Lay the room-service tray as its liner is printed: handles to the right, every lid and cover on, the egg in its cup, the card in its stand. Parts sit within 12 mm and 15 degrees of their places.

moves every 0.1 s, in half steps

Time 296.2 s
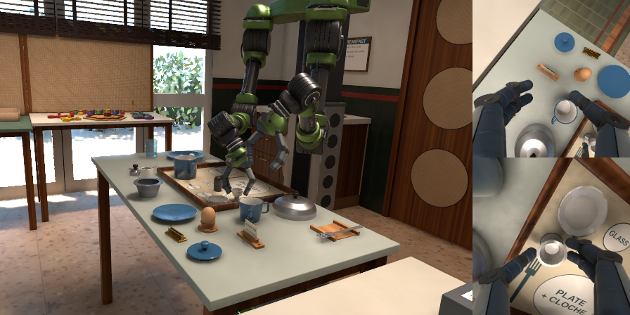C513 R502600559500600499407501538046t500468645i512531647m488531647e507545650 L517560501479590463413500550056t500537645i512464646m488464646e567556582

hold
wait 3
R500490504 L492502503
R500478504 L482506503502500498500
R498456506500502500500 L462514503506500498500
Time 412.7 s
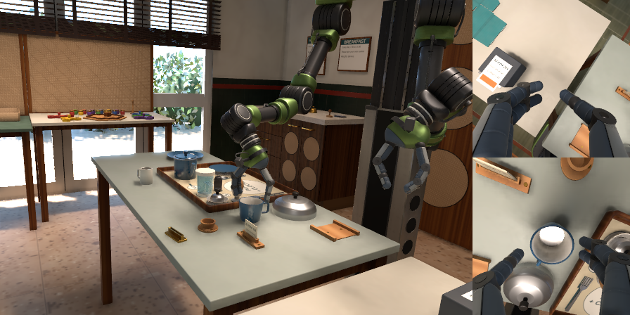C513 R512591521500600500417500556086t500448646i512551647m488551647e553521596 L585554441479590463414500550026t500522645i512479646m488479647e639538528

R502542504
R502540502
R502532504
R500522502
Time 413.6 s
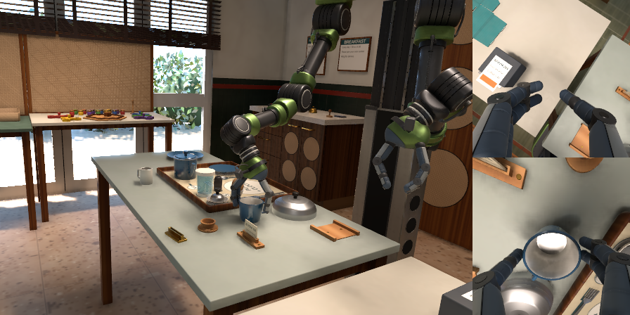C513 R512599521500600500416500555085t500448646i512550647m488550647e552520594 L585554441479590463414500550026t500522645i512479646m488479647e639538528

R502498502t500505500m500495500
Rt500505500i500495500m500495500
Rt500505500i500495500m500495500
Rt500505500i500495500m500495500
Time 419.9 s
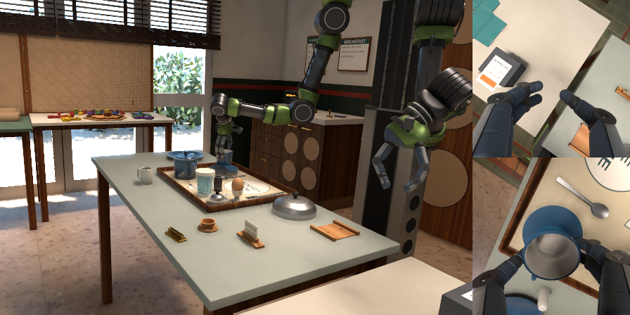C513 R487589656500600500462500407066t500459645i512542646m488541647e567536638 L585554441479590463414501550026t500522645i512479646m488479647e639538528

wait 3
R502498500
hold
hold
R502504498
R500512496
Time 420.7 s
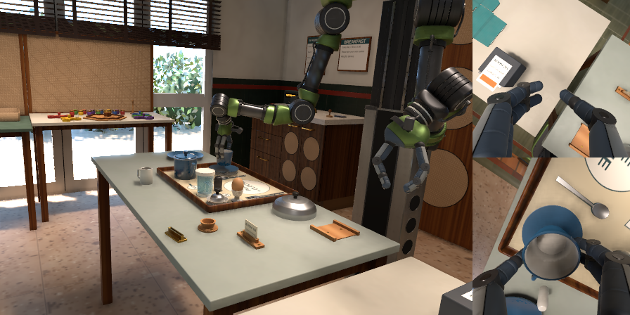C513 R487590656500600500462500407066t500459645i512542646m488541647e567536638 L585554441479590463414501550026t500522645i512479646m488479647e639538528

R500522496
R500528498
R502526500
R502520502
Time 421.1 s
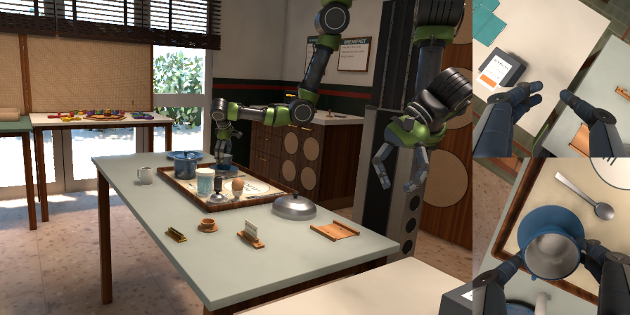C513 R486595655500600500462500407066t500459645i512542646m488541647e566536638 L585554441479590463414501550026t500522645i512479646m488479647e639538528

R502512502
R502508502t500507500i500495500m500494500
Rt500502500i500498500m500498500
Rt500499500i500501500m500501500
Rt500498500i500502500m500502500
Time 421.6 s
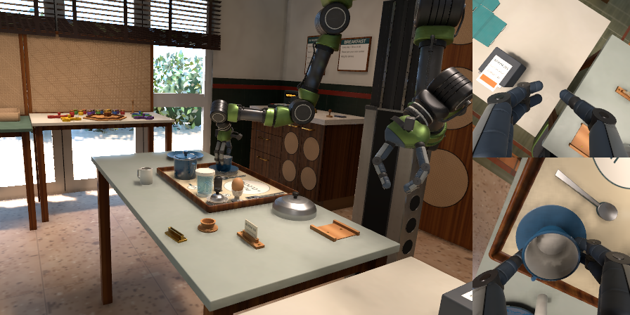C513 R487596655500600500462500407068t500457645i512543646m488542647e566536638 L585554441479590463414501550026t500522645i512479646m488479647e639538528

Rt500497500i500504500m500504500
Rt500496500i500505500m500505500
Rt500494500m500505500
hold
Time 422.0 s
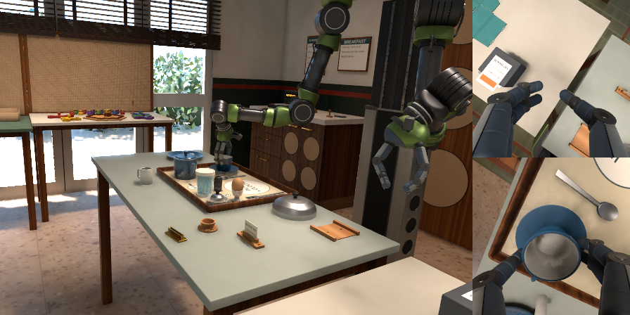C513 R487596655500600500462500407077t500452646i512547647m488547647e566536638 L585554441479590463414501550026t500522645i512479646m488479647e639538528

Rt500497500
hold
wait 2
R500490500
R502480500
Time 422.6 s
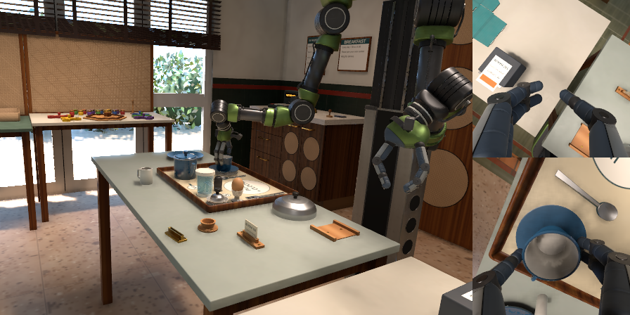C513 R486595655500600500462500407080t500451646i512548646m488548647e566536638 L585554441479590463414501550026t500522645i512479646m488479647e639538528

R502462500
R502454502498502502500
R502460502500506506500
R502474502501512514500t500497500i500503500m500503500
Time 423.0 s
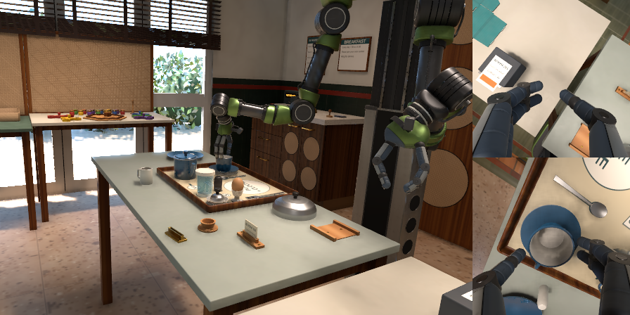C513 R486589655498600500461499408080t500451646i512548646m488548647e567536638 L585554441479590463414501550026t500522645i512479646m488479647e639538528

R504484500502520522500
R506486500502526528500i500503500
R506484500500530532500
R506484500499530532500
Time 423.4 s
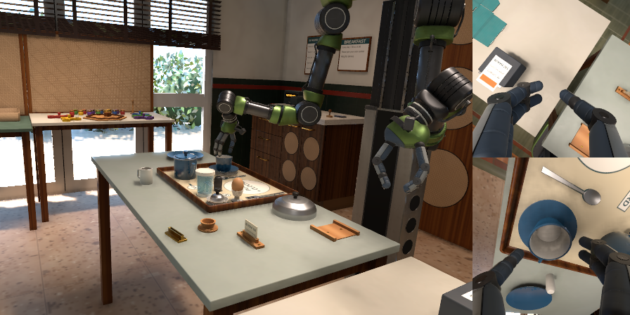C513 R487586655481598503447492415085t500448646i512551647m488550647e573537638 L585554441479590463414501550026t500522645i512479646m488479647e639538528

R504484500497532532500
R504484502496534530500
R504486502492536529500
R504486502490536529500
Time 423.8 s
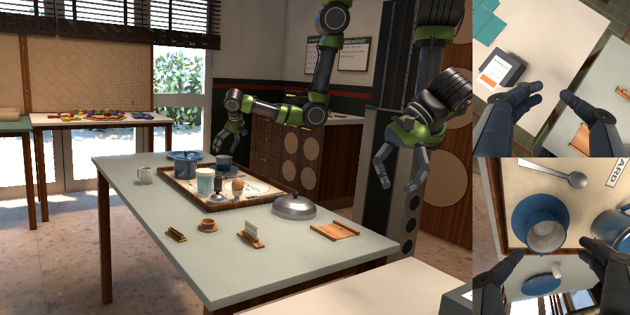C513 R487583655464593506433478429085t500448646i512551647m488551647e580538638 L585554441479590463414501550026t500522645i512479646m488479647e639538528

R504486502488536527500
R504486500488536525500
R504486500484536523500
R504488500482536521500
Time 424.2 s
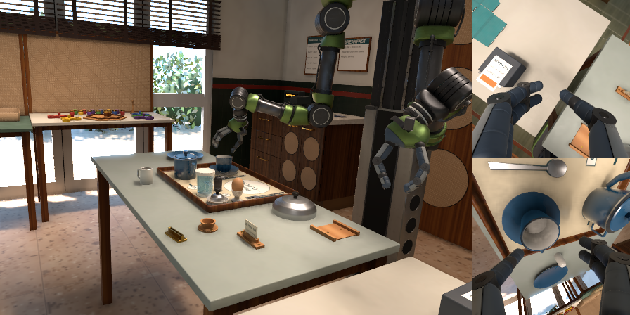C513 R487581655451587508424462447085t500448646i512551647m488551647e585539638 L585554441479590463414501550026t500522645i512479646m488479647e639538528

R502488502479538520500
R502488502479538518500
R502488502479538516500
R502490502477536514500
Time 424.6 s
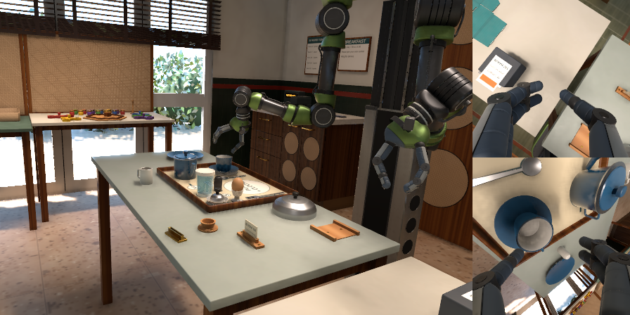C513 R487579655444582510419448472085t500448646i512551647m488551647e588539638 L585554441479590463414501550026t500522645i512479646m488479647e639538528

R502490500475536514500
R502490502475536512500
R502488502475536510500
R502488502475536508500
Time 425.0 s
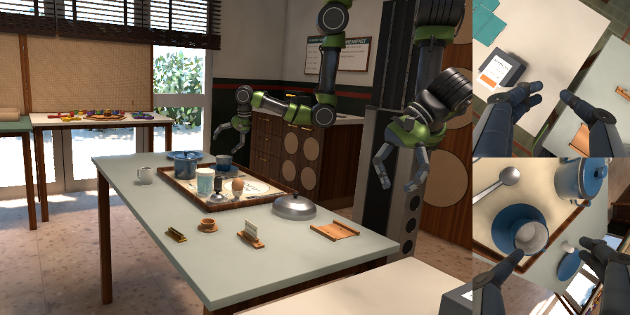C513 R487577655441580510420440499085t500448646i512551647m488551647e590539637 L585554441479590463414501550026t500522645i512479646m488479647e639538528

R502488500472536506500
R502490500472536506500
R502488502472536504500
R502488502472536504500
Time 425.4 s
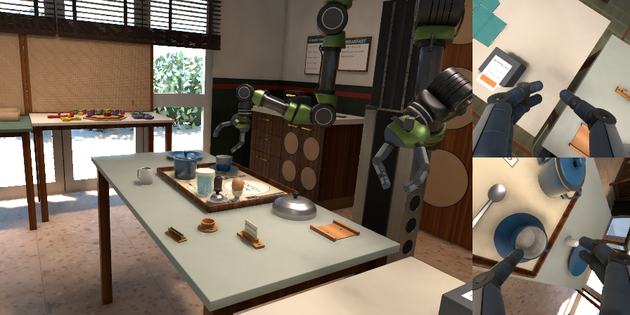C513 R487575655440579510424440523085t500448646i512551647m488551647e590539637 L585554441479590463414501550026t500522645i512479646m488479647e639538528

R500488502472538504500
R500490500472538504500
R502496500472536504500
R502502500472536502500
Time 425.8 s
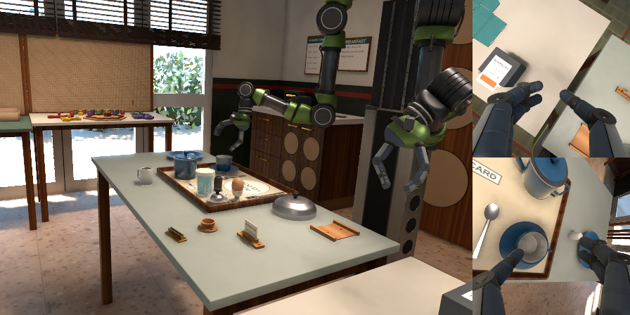C513 R487574655441580511434444550085t500448646i512551647m488551647e590539637 L585554441479590463414501550026t500522645i512479646m488479647e639538528

R502508502472536498500
R500508502473536492500
R500508502473536490500
R500510500473536488500
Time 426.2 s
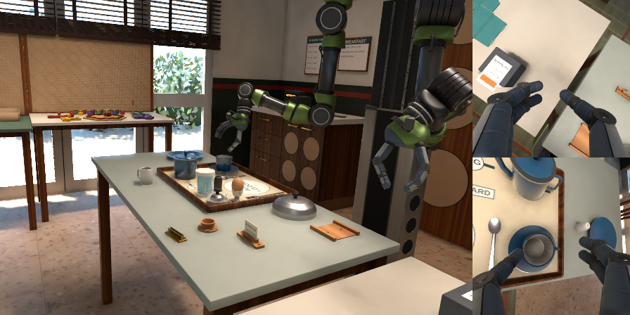C513 R487575655447584510448458574085t500448646i512551647m488551647e588539638 L585554441479590463414501550026t500522645i512479646m488479647e639538528

R500510500475536488500
R500510502477536486500
R500510502479536484500
R500510502479536484500
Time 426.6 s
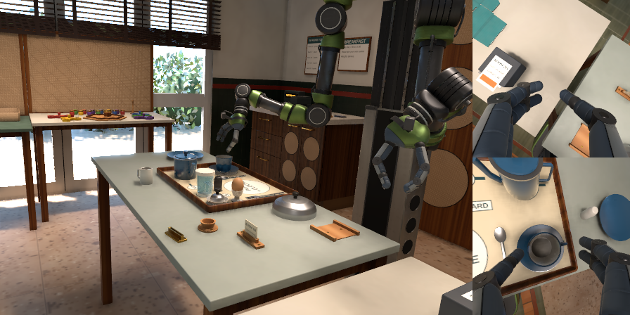C513 R487577655457590508463474589085t500448646i512551647m488551647e585539639 L585554441479590463414501550026t500522645i512479646m488479647e639538528

R500512500479538482500
R500512502480538481500
R498512502482538479500
R498512502484536477500
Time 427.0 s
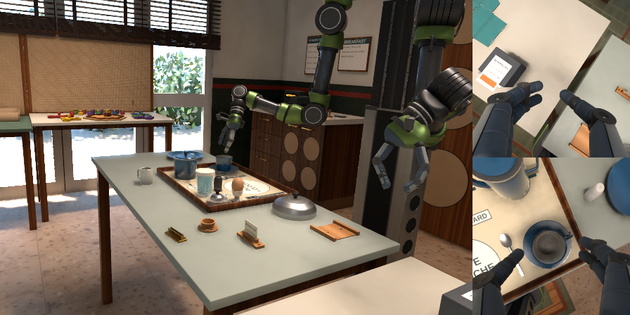C513 R487580655470595506483489598085t500448646i512551647m488551647e582538640 L585554441479590463414501550026t500522645i512479646m488479647e639538528

R498512500486536475500
R498514502488536475500
R500516500490534473500
R500516502490532473500
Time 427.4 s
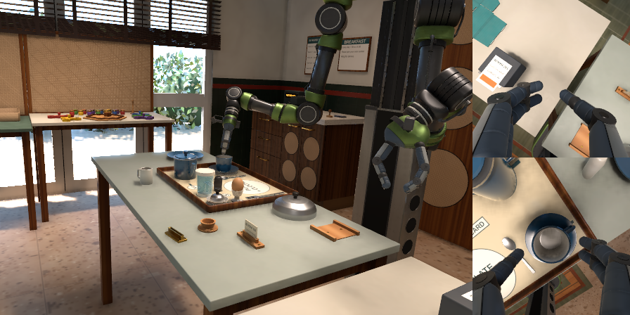C513 R487583655487599503504497600085t500448646i512551647m488551647e576538642 L585554441479590463414501550026t500522645i512479646m488479647e639538528

R500514500492526477500
R498510502494522480500
R500506500497516486500
R500504502499510492500
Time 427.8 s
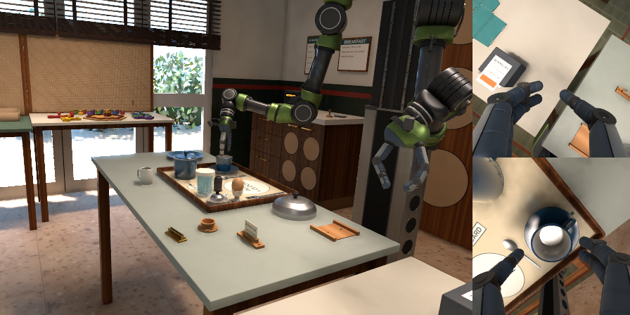C513 R486585655498600501516499599085t500448646i512551647m488551647e572537644 L585554441479590463414501550026t500522645i512479646m488479647e639538528

R502502500500504496500
hold
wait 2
R502504502500498500500
R502512502500496500500
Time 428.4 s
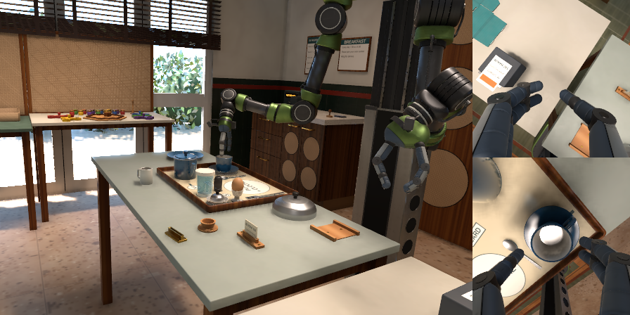C513 R487585655500600501517499598085t500448646i512551647m488551647e571537644 L585554441479590463414501550026t500522645i512479646m488479647e639538528

R502528502498494500500
R500540502498494500500
R502542502
R502538500
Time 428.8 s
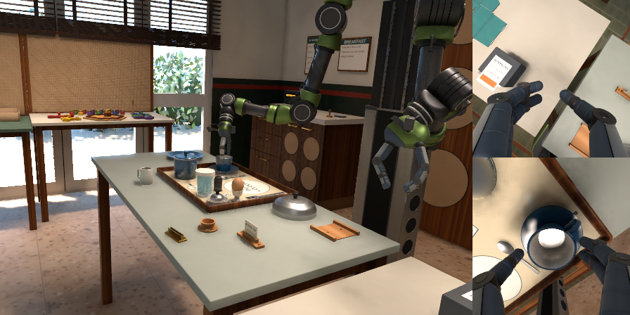C513 R487591655500600500514500599085t500448646i512551647m488551647e570537644 L585554441479590463414501550026t500522645i512479646m488479647e639538528

R502526500
R502518500
hold
hold
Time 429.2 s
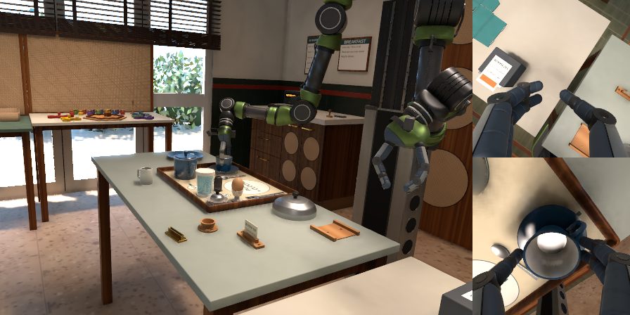C513 R487595655500600500514500599085t500448646i512551647m488551647e570537644 L585554441479590463414501550026t500522645i512479646m488479647e639538528

hold
Rt500504500i500496500m500496500
Rt500505500i500495500m500495500
Ri500495500m500495500
Rt500505500i500495500m500495500
Rt500505500i500495500m500495500
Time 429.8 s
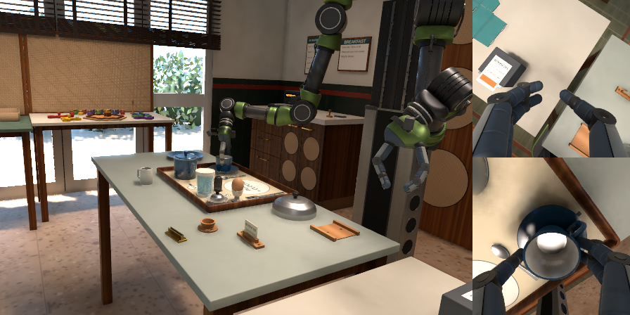C513 R487596655500600500514500599076t500453646i512546646m488546647e570537644 L585554441479590463414501550026t500522645i512479646m488479647e639538528

Rt500505500i500495500m500495500
Rt500505500i500495500m500495500
Rt500499500i500495500m500495500
Rt500501500i500499500m500499500
Rt500505500i500497500m500497500
Rt500510499i500496500m500496500
Rt500511499i500494500m500494500
hold
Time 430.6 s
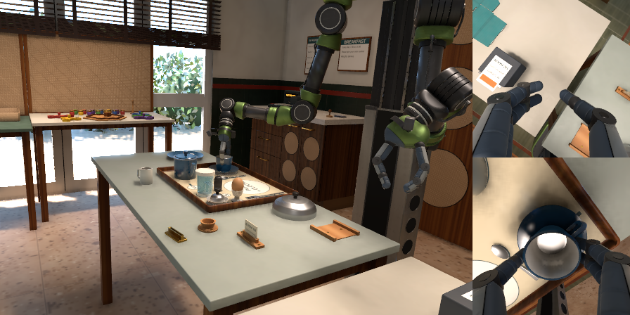C513 R487596655500600500514500599066t500458645i512542647m488541647e570537644 L585554441479590463414501550026t500522645i512479646m488479647e639538528

Ri500492499m500492499
Rt500509499
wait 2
R502492500
R502484500
R502474502
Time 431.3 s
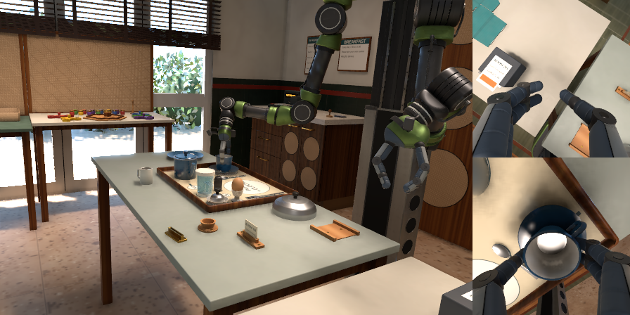C513 R487594655500600500514500599066t500458645i512541646m488541647e571537644 L585554442479590463414501550026t500522645i512479646m488479647e639538528

R502468502
R502468502500498500500
R502474502
R504484502500498500500
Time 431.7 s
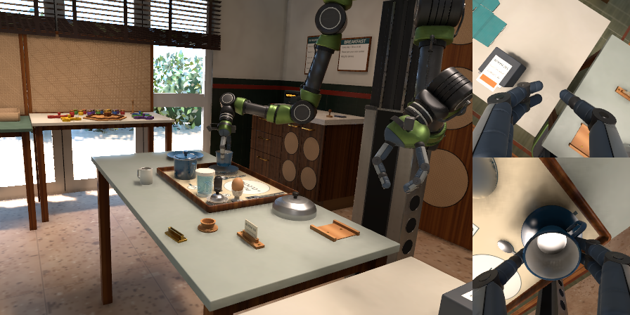C513 R487589655500600500513500599066t500458645i512541646m488541647e570537644 L585554441479590463414501550026t500522645i512479646m488479647e639538528

hold
R502496500
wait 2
R502504500
R502512502
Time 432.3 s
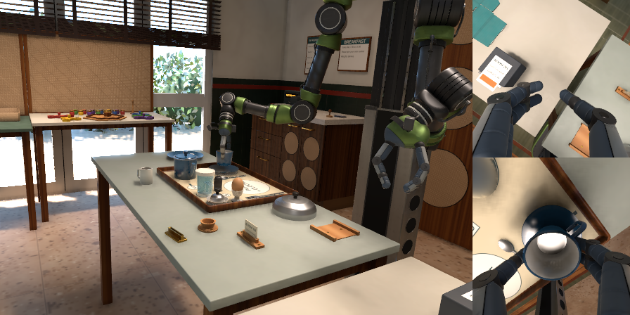C513 R487590655500600500513500599066t500458645i512541646m488541647e570537644 L585554441479590463414501550026t500522645i512479646m488479647e639538528

R502522502
R502528502
R502526500
R502520500
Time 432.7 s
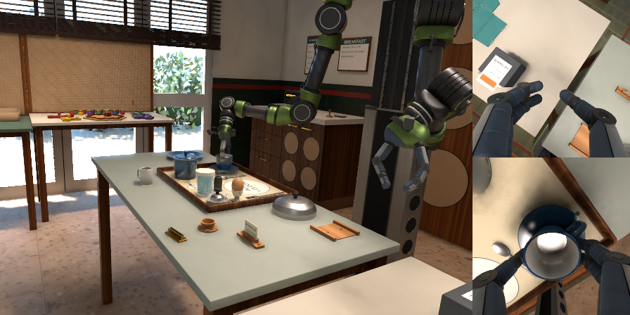C513 R487594655500600500513500599066t500458645i512541646m488541647e570537644 L585554442479590463414501550026t500522645i512479646m488479647e639538528

R502512500
R502508500t500507500i500494500m500494500
Rt500502500i500498500m500498500
Rt500499500i500501500m500501500
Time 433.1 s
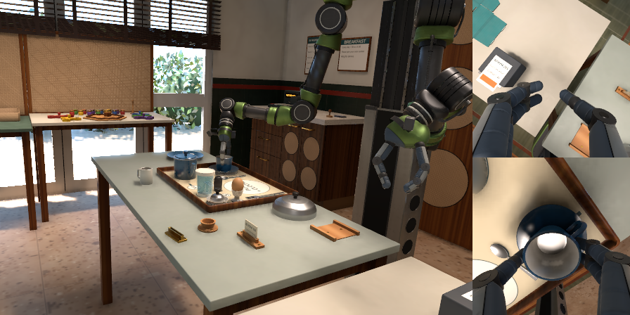C513 R487596655500600500513500599067t500457645i512541647m488541647e570537644 L585554441479590463414501550026t500522645i512479646m488479647e639538528

Rt500498500i500502500m500502500
Rt500497500i500504500m500504500
Rt500496500i500505500m500505500
Rt500495500i500505500m500505500
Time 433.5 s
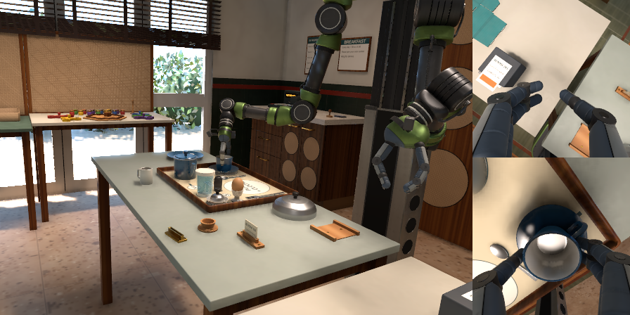C513 R487596655500600500513500599074t500454645i512545647m488545647e570537644 L585554441479590463414501550026t500522645i512479646m488479647e639538528

hold
hold
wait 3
R502492502
R502480502
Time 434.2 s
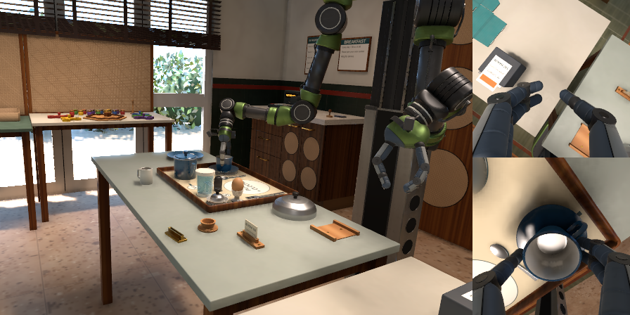C513 R487596655500600500513500599080t500451645i512548647m488547647e570537644 L585554441479590463414501550026t500522645i512479646m488479647e639538528

R502460502
R500440498
R495416492
R487400483t500504500i500496500m500496500
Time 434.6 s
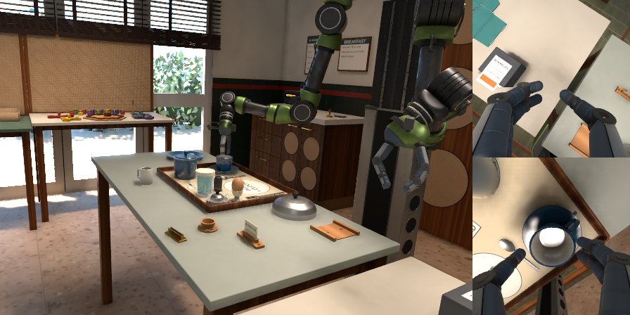C513 R486586655500600500513500599080t500451645i512548647m488547647e570537644 L585554441479590463414501550026t500522645i512479646m488479647e639538528

R473394468t500512500i500488500m500488500
R460400451500498500500t500512500i500488500
R451416438t500512500i500488500m500488500
R447430434t500502500i500499500m500499500
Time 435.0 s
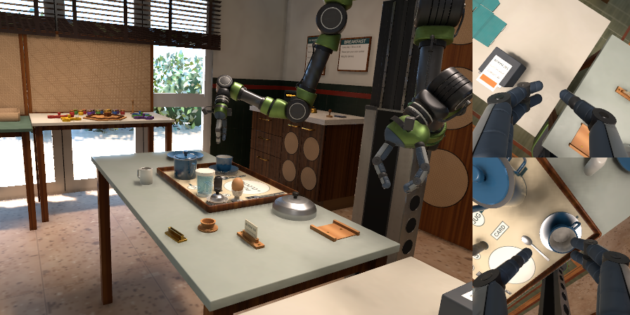C513 R480569647500600500512500599057t500462645i512537647m488537647e563535644 L585554441479590463414501550026t500522645i512479646m488479647e639538528

R451446440t500505499i500496499m500496499
R460458451t500501500i500499500m500499500
R473472466498498500500t500504500i500496500m500496500
R484482479
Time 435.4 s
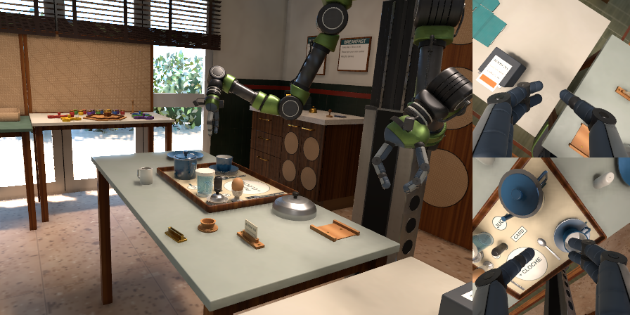C513 R472561637500600500512500599051t500466645i512534646m488534646e555533643 L585554441479590463414501550026t500522645i512479646m488479647e639538528

R493490490i500499500m500499500
Rt500506499i500496499m500496499
Rt500501500i500499500m500499500
Rt500504500i500496500m500496500
Rt500498501i500500501m500500501
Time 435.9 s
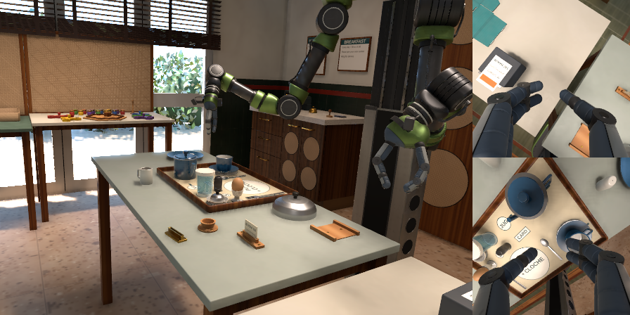C513 R471560636500600500511500599044t500470645i512531646m488531646e554532643 L585554442479590463414501550026t500522645i512479646m488479647e639538528

B501499499
Rt500498500 B506498493
B516496483
B528494470
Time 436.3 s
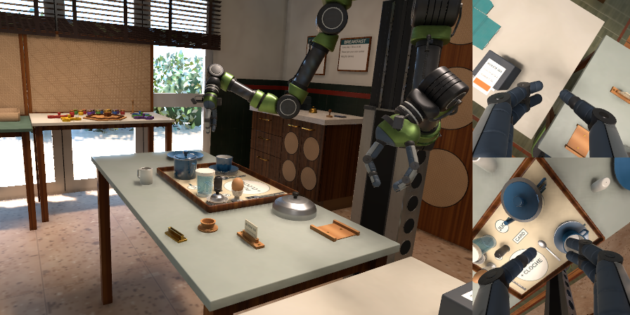C513 R469559641500600500515500599045t500469645i512531647m488531647e552532644 L577553442477590463415500553026t500522645i512479646m488479647e634538527

B539491459
B547488451
B551486447
B552486445
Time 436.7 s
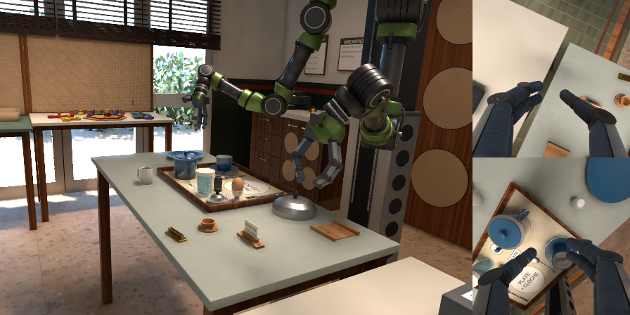C513 R455560659500600500529500596045t500469645i512531647m488531647e540532650 L533554447473590467424501565026t500522645i512479646m488479647e605538523

B550487446
B545488451
B537490459
B528493469
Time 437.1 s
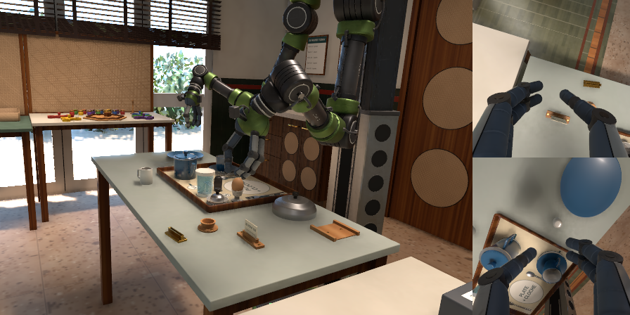C513 R447560679500600500542500591045t500469645i512531647m488531647e529532658 L494554458469590471434501575026t500522645i512479646m488479647e575538523

B517496481
hold
hold
hold
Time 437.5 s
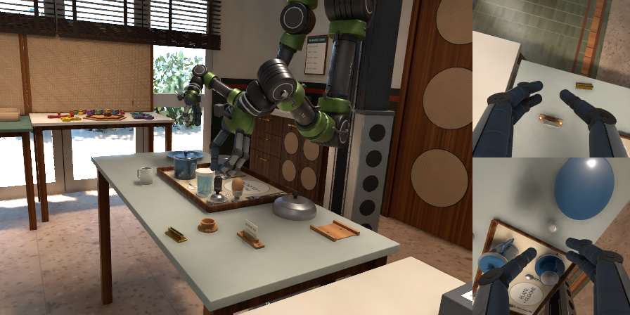C513 R447560682500600500544500590045t500469645i512531647m488531647e527532660 L490553460468590472435501576026t500522645i512479646m488479647e569538524

hold
hold
hold
hold
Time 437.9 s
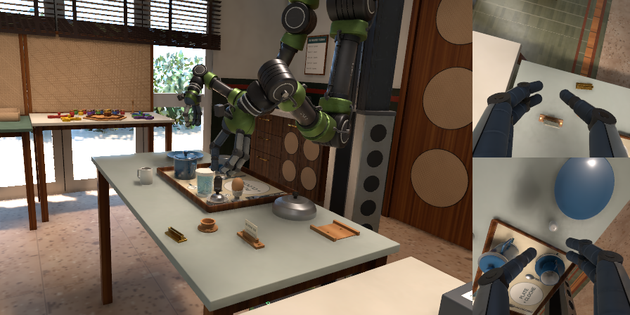C513 R446560682500600500544500590045t500469645i512531647m488531647e527532660 L489554460468590472435501576026t500522645i512479646m488479647e568538524

hold
R506496500
hold
hold
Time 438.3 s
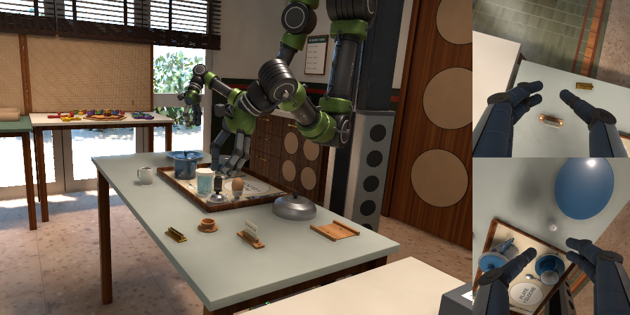C513 R446560681500600500544500590045t500469645i512531647m488531647e527532660 L489553460468590472435501576026t500522645i512479646m488479647e568538524

hold
R500508500 L498500502498502502500
R502522502 L498502504496506504500
R504546504500498500500 L496504506494512506500
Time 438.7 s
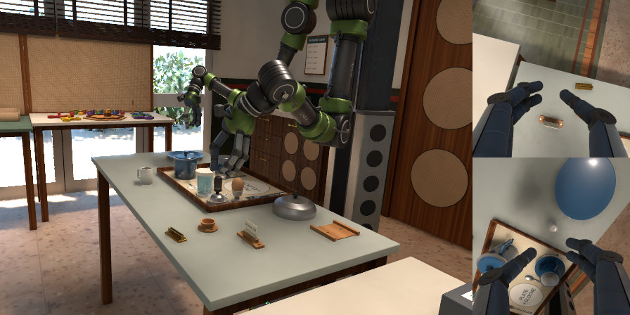C513 R446562682500600500544500590045t500469645i512531647m488531647e527532660 L489554460466590471437501578026t500522645i512479646m488479647e569538524

R504568504500496500500 L493504509491520511500
R504592504500492500500 L489508513487528513500
R502608504500492500500 L485510517483534515500
R502604502502492500500 L483512517481536516500
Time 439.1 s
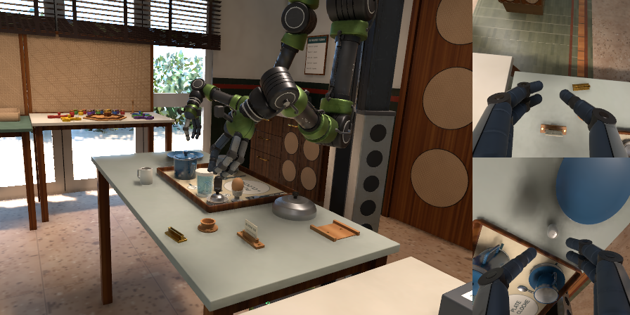C513 R446579682501600499540500592045t500469645i512531647m488531647e529533659 L486555463454584471451503587026t500522645i512479646m488479647e571538526

R502588502 L483510517481538516500
R504562500500496502500 L483510515479538514500
R504540500500498502500 L485510515479538514500
L485510515479538512500
